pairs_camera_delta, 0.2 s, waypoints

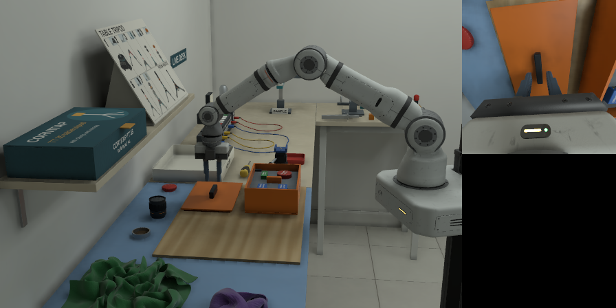R -62 81 1975, 2 96 29, 99 2 -15, 30. Base. Camera 743, -2 -96 -29

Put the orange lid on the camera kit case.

position x=+0 y=+6 z=+2 rotation rx=+0.1 ry=-0.1 rz=+0.3 | base forward=+0 left=+0 turn_left=+0.0
